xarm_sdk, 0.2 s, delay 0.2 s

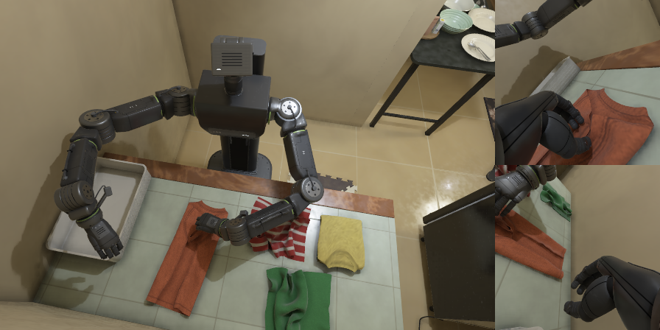R 634 -283 1062, 20 -14 -97, 59 80 0, 20, tips 13 23 105, 18 56 105, 3 55 105, -11 56 102, -23 58 91. L 490 -39 893, -5 -22 -97, 34 92 -22, 21, tips 13 -22 104, 18 -56 105, 3 -56 105, -11 -56 102, -23 -57 92. Base. Camera 752 119 1909, -46 -4 -89, -12 99 2
right.set_servo_cartesian([634.2, -282.6, 1061.8, 179.9, 14.2, 143.6])
right.set_gripper_position(209)
right.move_thumb(12.5, 23.2, 104.7)
right.move_index(17.6, 55.9, 105.5)
right.move_middle(3.3, 55.3, 105.4)
right.move_ring(-10.8, 56.3, 102.4)
right.move_little(-23.2, 58.0, 91.5)
left.set_servo_cartesian([490.0, -39.4, 892.8, -167.1, 1.8, 160.3])
left.set_gripper_position(223)
left.move_thumb(13.0, -22.3, 104.1)
left.move_index(17.8, -56.1, 105.0)
left.move_middle(3.4, -56.1, 105.1)
left.move_ring(-10.9, -56.0, 101.8)
left.move_little(-23.3, -57.4, 91.8)
base.move(0.0, 0.0, 0.0)

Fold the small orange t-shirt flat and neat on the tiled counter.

right.set_gripper_position(212)
right.move_thumb(12.5, 22.8, 104.6)
right.move_ring(-10.8, 55.6, 102.5)
right.move_little(-23.2, 58.0, 91.4)
left.set_servo_cartesian([505.1, -18.2, 891.5, -173.7, 1.6, 156.7])
left.set_gripper_position(215)
left.move_thumb(13.0, -22.5, 103.8)
left.move_middle(3.3, -56.3, 104.8)
left.move_ring(-10.9, -55.3, 102.5)
left.move_little(-22.9, -56.9, 91.9)
base.move(0.0, -0.1, 0.0)
